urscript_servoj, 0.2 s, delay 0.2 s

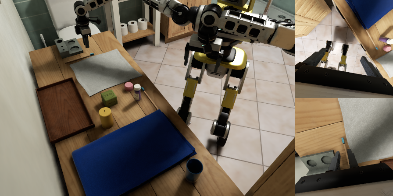R joints 33 112 -67 64 122 -68 -10, 184 -734 85, 5 -5 -100, 63 77 0, 24. L joints 113 5 -83 93 -66 97 -89, 337 -57 240, 0 0 -100, 0 -100 0, 110. Torso joints 294. Base. Camera 1062 15 794, -63 -27 -73, -38 92 -1
servoj([0.5842, 1.9567, -1.1669, 1.1171, 2.1293, -1.1930, -0.1684]) # right
rq_move(200) # right
servoj([1.9735, 0.0869, -1.4544, 1.6285, -1.1601, 1.6890, -1.5509]) # left
rq_move(0) # left
set_torso([0.294])
set_base([0.000, 0.000, 0.0000])

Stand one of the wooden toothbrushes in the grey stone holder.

servoj([0.6155, 1.9512, -1.1961, 1.1269, 2.1308, -1.1034, -0.1677]) # right
servoj([1.9737, 0.0861, -1.4545, 1.6278, -1.1600, 1.6892, -1.5510]) # left
set_base([0.000, 0.000, 0.0003])
